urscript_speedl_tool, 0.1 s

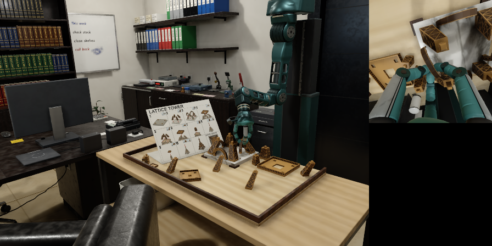R 281 480 1354, 0 100 0, 3 0 100, 7, tips 0 -10 151, 15 9 153, -8 5 151. Base. Camera 594, -1 26 96, 100 4 0

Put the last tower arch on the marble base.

speedl(in_tool([-0.006, -0.020, -0.020, 0.09, 0.05, -0.13]), a=5)
rq_move(254)
set_thumb([0.000, 0.000, 0.000])
set_index([0.000, 0.000, 0.000])
set_middle([0.000, 0.000, 0.000])
set_base([0.000, 0.000, 0.00])
